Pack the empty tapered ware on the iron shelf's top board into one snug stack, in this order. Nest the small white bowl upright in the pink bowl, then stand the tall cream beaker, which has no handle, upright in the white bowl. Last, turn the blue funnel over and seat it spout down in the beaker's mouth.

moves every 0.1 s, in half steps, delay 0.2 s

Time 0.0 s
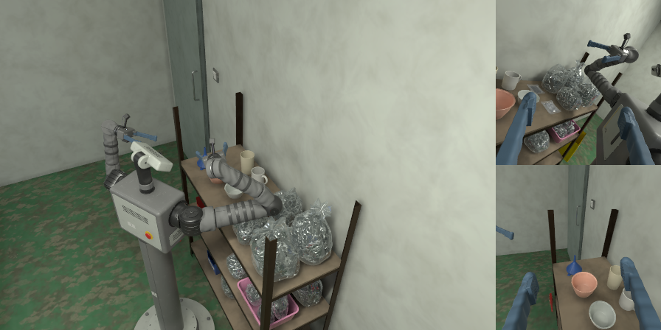C538 R459767624484530594595478523124e531804567 L372789671591507459463467413124e306866683

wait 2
R499502504499500501500
R495506511496500501500
R490510519492500503500e497490506
R485516527489500506500e497484506
R481522534485502507500e496482507
R478530543483502509500e495478511
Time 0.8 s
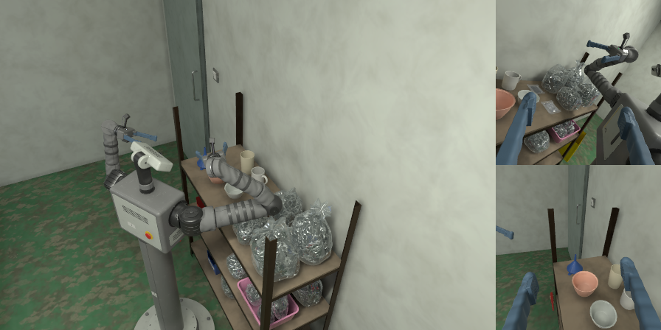C538 R459768626484532593595479524124e531804568 L372789671591507459463467413124e306866683

R475538551479504510500e493474516
R473546557475506512500e492472517
R474556561472508512500e490468519
R474566564469510512500e489466520
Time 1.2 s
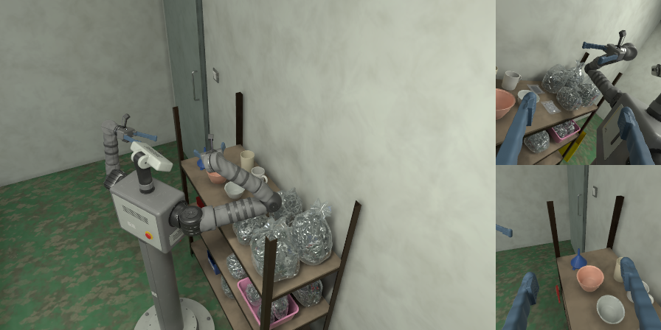C538 R455772632483540590596486524124e530800569 L372789671591507459463467413124e306866683

R477574567469514512500e488464519
R481584568466518512500e486460517
R487594568466520512500e485458516
R495602565466524512500e485458516
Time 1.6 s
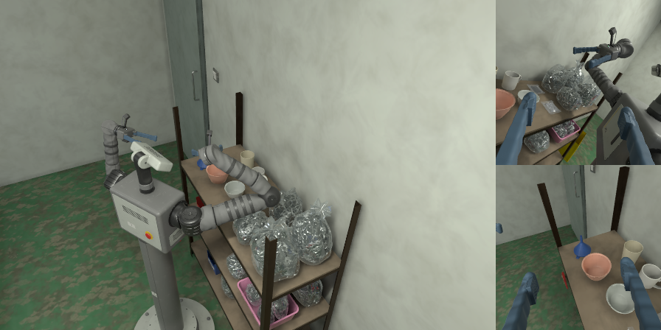C538 R451782642485553583598496521124e528795573 L372789671591507459463467413124e306866683

R505610561465528511500e485458513
R514614555466532509500e483458512
R525618549468534508500e482458510
R536620543469538506500e483458509
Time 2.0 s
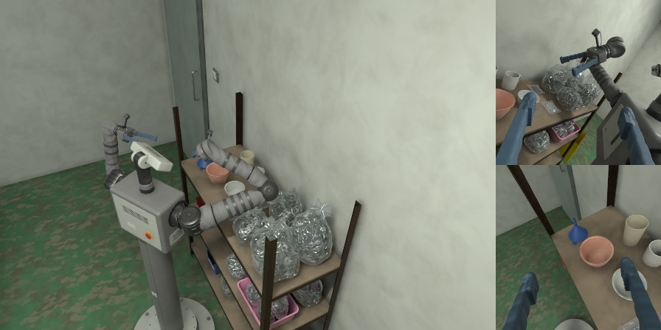C538 R450797653491568573600505508124e526788575 L372789671591507459463467413124e306866683

R547618535470540505500e483460506
R557614527475540503500e483460503
R565608519477540500500e484462499
R572602511480540500500e484464499
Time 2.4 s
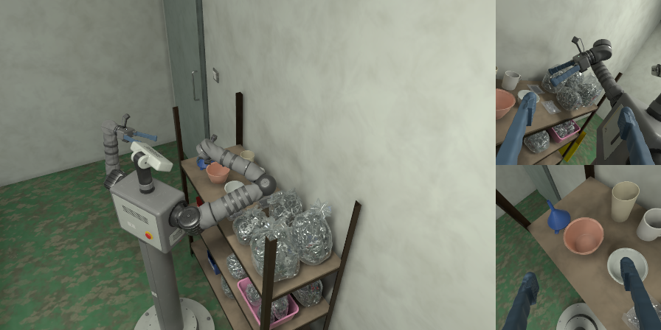C538 R455817661501580560599509487124e523781577 L372789671591507459463467413124e306866683

R574592504482540499500e484468499
R574582499484538499500e486470497
R571572493487534496500e487472499
R566562492490530496500e489476497
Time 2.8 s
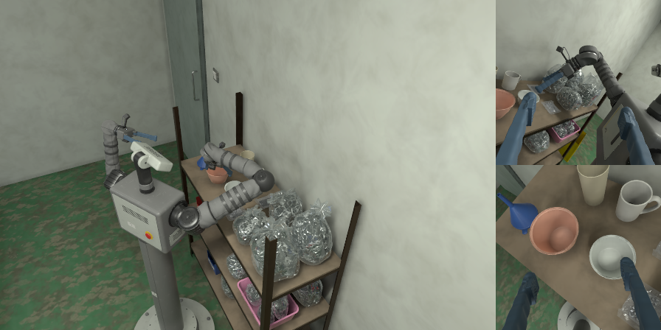C538 R465834663513587548593506464124e520776577 L372789671591507459463467413124e306866683

R559550490491526497500e490480496
R551540491494522497500e491484497
R538528492494516497500e494486497
R525518494497510497500e494490500
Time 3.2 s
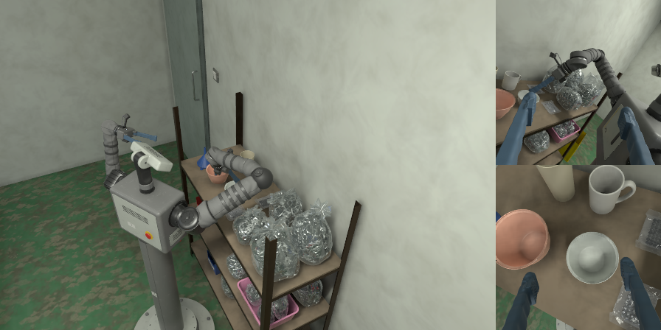C538 R476844662522589540585502448124e519772577 L372789671591507459463467413124e306866683

R514510497
hold
R501502499
hold
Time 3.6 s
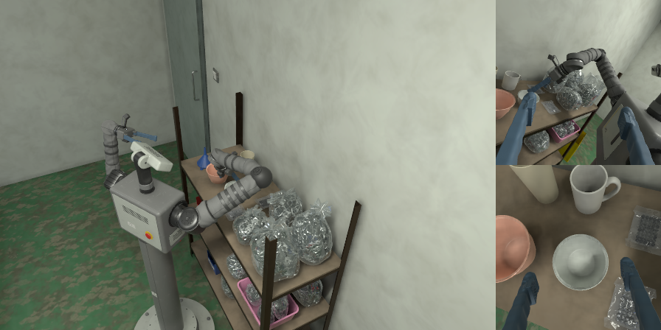C538 R482848661526590536581500442124e518770576 L372789671591507459463467413124e306866683

hold
R500500500500500500460
R500500500500500500460
R500500500500500500460
R500500500500500500460
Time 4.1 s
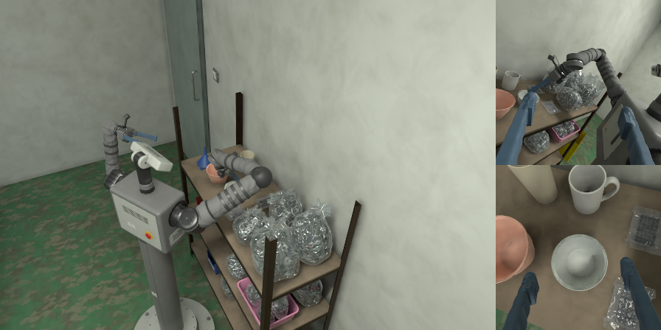C538 R482848661526590536581500442124e518770576 L372789671591507459463467413124e306866683

R500500500500500500460
R500500500500500500461
hold
hold
